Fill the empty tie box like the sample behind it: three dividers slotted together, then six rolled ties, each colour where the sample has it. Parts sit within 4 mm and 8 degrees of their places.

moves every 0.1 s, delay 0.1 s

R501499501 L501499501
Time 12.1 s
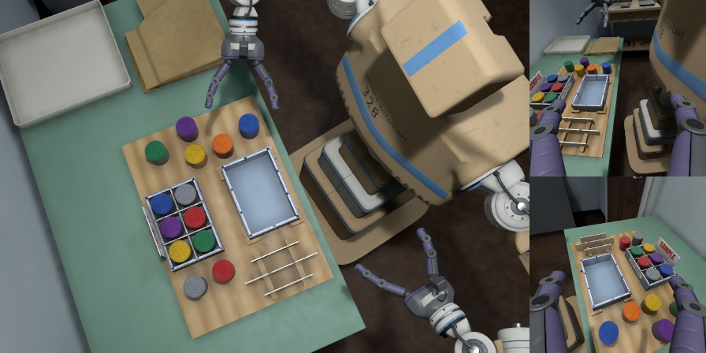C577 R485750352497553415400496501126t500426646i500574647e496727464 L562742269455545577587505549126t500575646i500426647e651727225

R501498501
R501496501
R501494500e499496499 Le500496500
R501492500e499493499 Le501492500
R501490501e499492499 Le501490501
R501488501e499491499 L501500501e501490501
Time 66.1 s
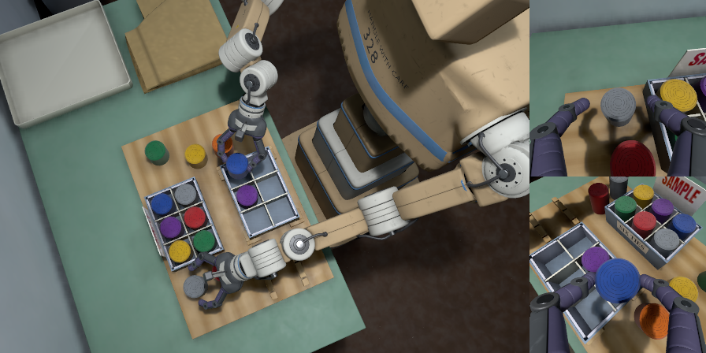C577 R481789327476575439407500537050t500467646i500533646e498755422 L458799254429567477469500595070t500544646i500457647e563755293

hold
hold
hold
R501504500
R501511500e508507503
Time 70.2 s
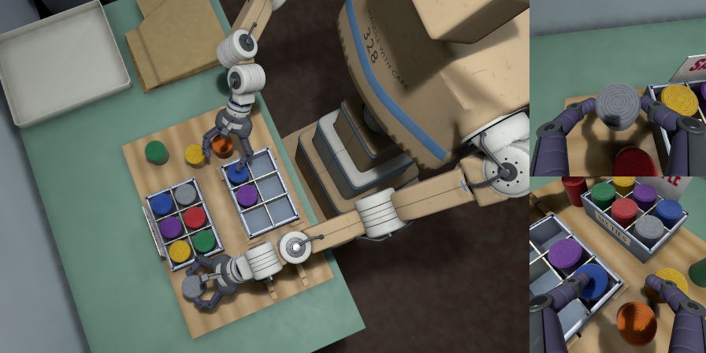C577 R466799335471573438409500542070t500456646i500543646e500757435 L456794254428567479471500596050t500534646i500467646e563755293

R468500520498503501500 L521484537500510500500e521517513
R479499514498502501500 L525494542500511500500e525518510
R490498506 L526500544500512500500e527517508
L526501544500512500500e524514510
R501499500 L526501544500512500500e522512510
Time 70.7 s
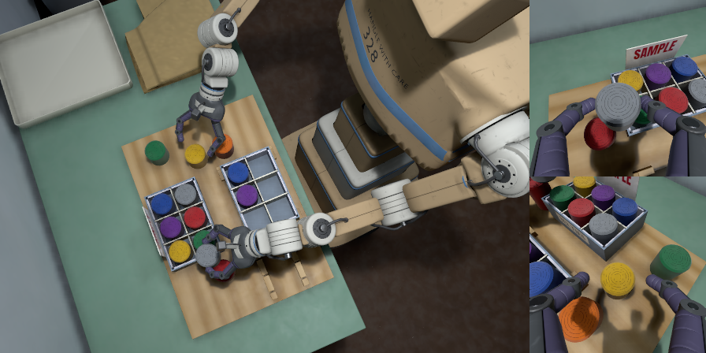C577 R453799343468571437411500545070t500456646i500543646e499755439 L467788275426567492489501599050t500534646i500467646e576765300

L526500545501512500500e521510513
L525500546501512500500e519508513
L525500545501512500500e518506512
L526501546500512500500e518505514
L525501544500512500500e516504510
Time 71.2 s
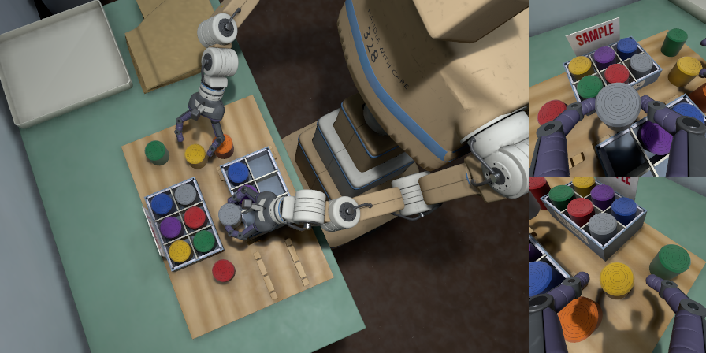C577 R453799343468571437411500545070t500456646i500543646e499755439 L480788300426566507510500599050t500534646i500467646e588769306

L525501545501512500500e515503510
L524501544501512500500e513502514
L524501545501512500500e513501517
L522500540500511500500e512500514
L518499530500508500500e509500510
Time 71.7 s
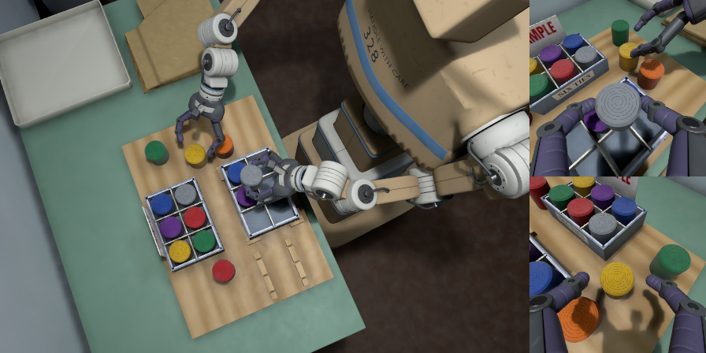C577 R453799343468571437411500545070t500456646i500543646e499755439 L493789324429566523531500595050t500534646i500467646e598771313

L512499520501505500500
L506500510501503499500
L502499503
hold
hold
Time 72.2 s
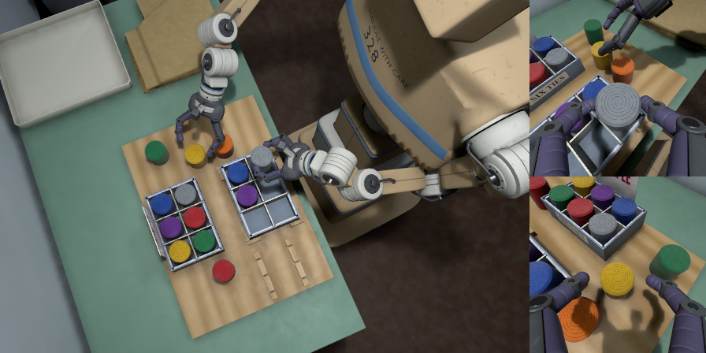C577 R453799343468571437411500545070t500456646i500543646e498755438 L497789332431567528538500593050t500534646i500467646e599771315

hold
hold
L501500499
hold
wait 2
L501505500
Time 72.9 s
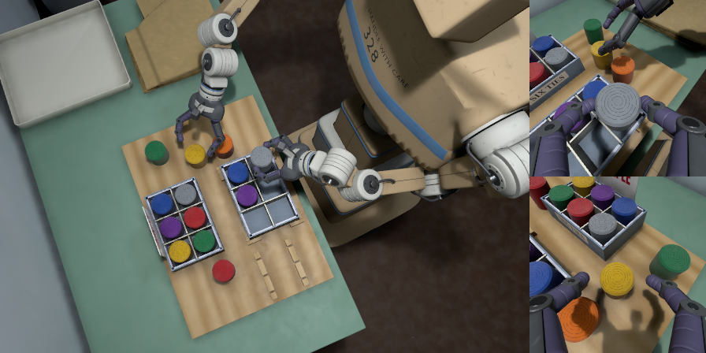C577 R453799343468571437411500545070t500456646i500543646e499755439 L497789331431567528538500593050t500534646i500467646e599771315

L501512501
L500519501
L501523501
L501526500
L502525499
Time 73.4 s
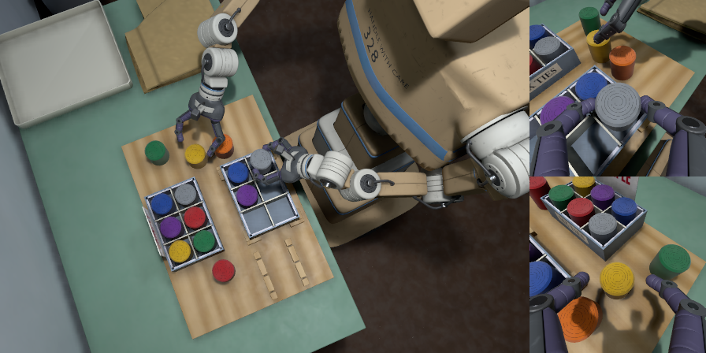C577 R453799343468571437411500545070t500456646i500543646e499755439 L496800332431567528538500593050t500534646i500467646e602772310

L502520499
L501513500t500490498i500516496
L501506500t500496499i500505499
Lt500501500i500499500
L502499500t500503500i500497500
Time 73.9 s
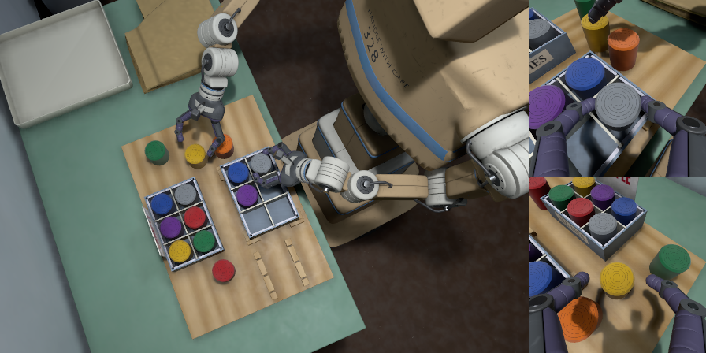C577 R453799343468571437411500545070t500456646i500543646e499755439 L496807332431567528538500593052t500535646i500466646e604772309

Lt500505500i500495500
Lt500506500i500494500
Lt500504500i500496500
R501499499 L501497500
R500504498 L501490500t500503501
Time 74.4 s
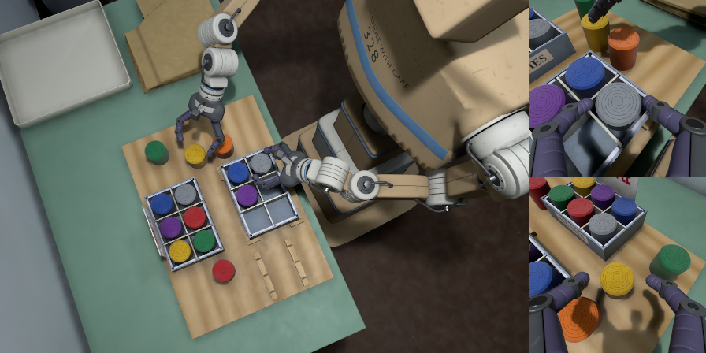C577 R453799343468571437411500545070t500456646i500543646e498755438 L497807332431567528538500593062t500539645i500461646e604772309

R499509496t500501500i500499500 L501482500t500503501e496499499
R499513495t500505500i500493500 L502478499t500501500
R499514494i500495500 L502479498t500499500
R499513496t500505500i500495500 L501486499
R500510498t500505500i500495500e499500496
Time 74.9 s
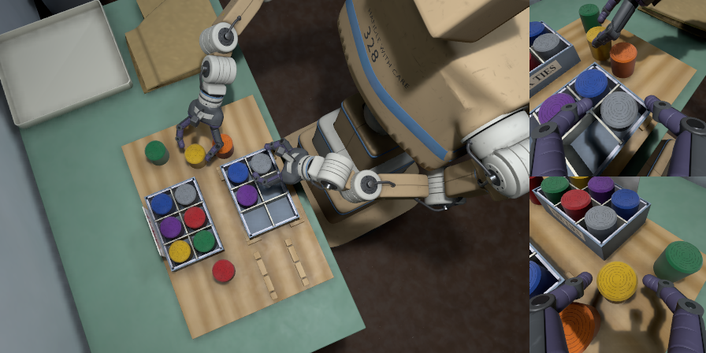C577 R452806340469571437411500545061t500461646i500538646e500756435 L497798331431567528538500593064t500541646i500460646e602772310

R501505499t500505500i500495500
Rt500505500i500495500
Rt500501500i500495500
R501499500t500502500
R501498500t500507499i500488498 L501499498t500503500i500496500
R501491499t500513498i500482496 L499499492
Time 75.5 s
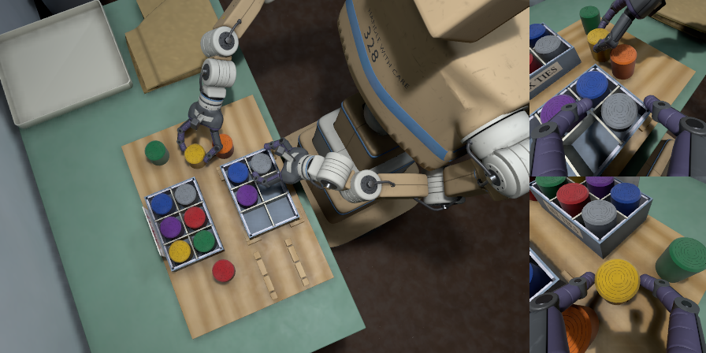C577 R452808340468571437411500545052t500465646i500534647e500756435 L497798331431567528538500593065t500541646i500460646e602772310

R502481499t500514497i500481495 L496499484
R503467498t500516497i500480495 L492499471
R505458495500499500500i500479495 L489499460
R516465484501497500500 L487499454499500499500
R527478471501495500500e494497478 L486499452
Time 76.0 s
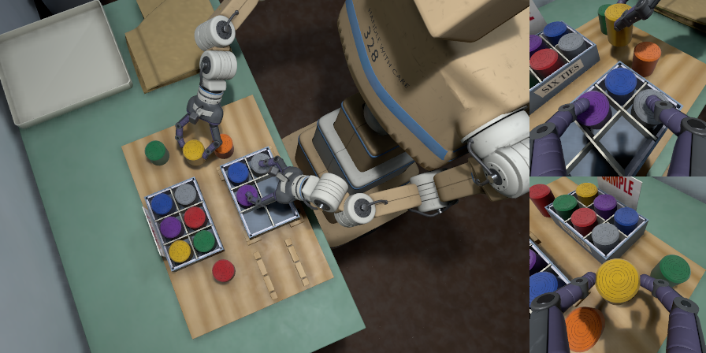C577 R455793337469571436410500543050t500467646i500533646e496753433 L491798314431567528538500593070t500543646i500457646e593771304

R534488464500493500500e499500474 L486499450
R537494462500493500500e503503472 L486499450
R537498462500493500500e506503470 L486499450500500499500
R537498462500493500500e507502470 L486499450
R537497462499494500500e507501469 L486498450499499499500
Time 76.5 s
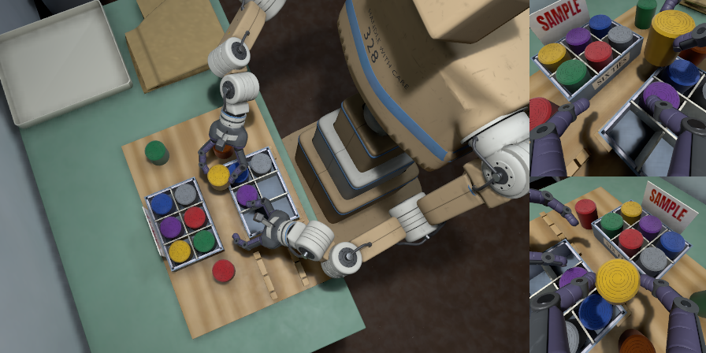C577 R474790317477571433405500532050t500467646i500533646e498754418 L483799287432568528538499593070t500544646i500457646e581765287

R537498463500494500500e508500469 L486499452
R535498464500493500500e508498469 L486498453
R532497467499494500500e508496471 L488498457
R526497475499496500500 L491498467499500499500
R516497486500497500500 L495498480
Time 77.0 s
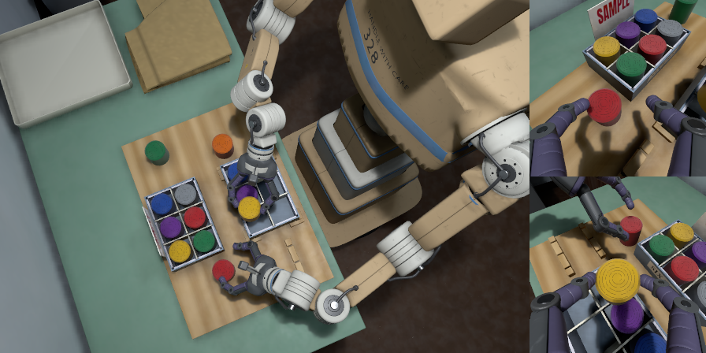C577 R491790298484571431402500522050t500467646i500533646e503754404 L476799263433569527537500593070t500544646i500457646e572753271

R508498494 L498498491
hold
hold
hold
hold
hold
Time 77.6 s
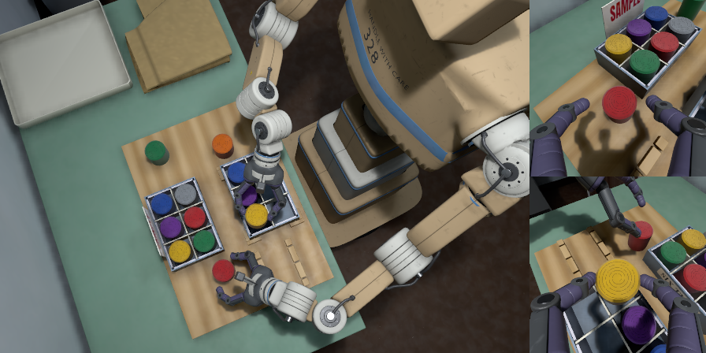C577 R493790296486571431402500520050t500467646i500533646e504753402 L476799260433569527537500593070t500544646i500457646e571751269

R500499503 L500498504
hold
R500498503
hold
hold
R501504501
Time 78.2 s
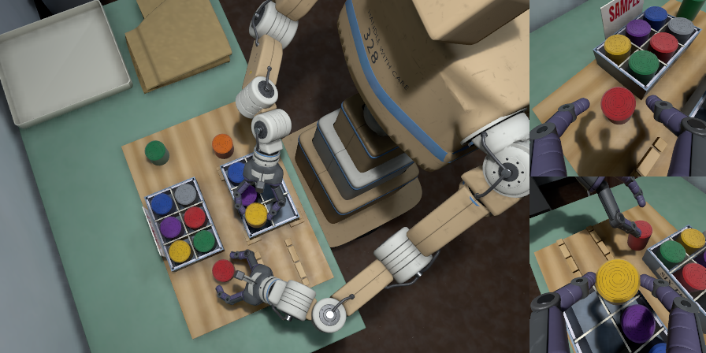C577 R493790297486571431402500520050t500467646i500533646e504754402 L475799261433569527537500593070t500544646i500457646e571752269

R501511501
R501519502
R501524502
R501525502
R500524502e502501500
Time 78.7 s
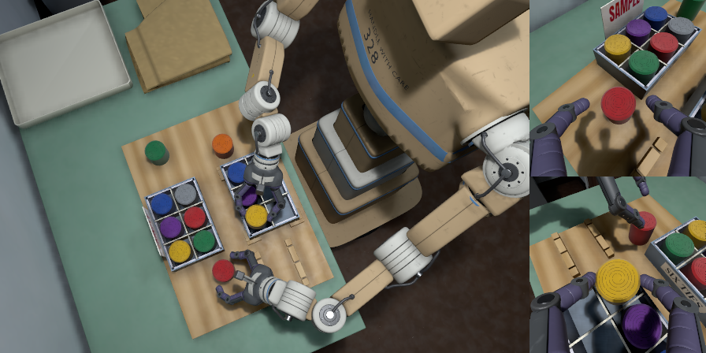C577 R493799297486571431402500520050t500467646i500533646e506756404 L475799261433569527537500593070t500544646i500457646e571752269

R500517502e501500499
R501511501t500511498i500484497e501500498
R502506501t500504499i500495499
R501501501t500499500i500501500
R500499502500501500500t500497500i500503500
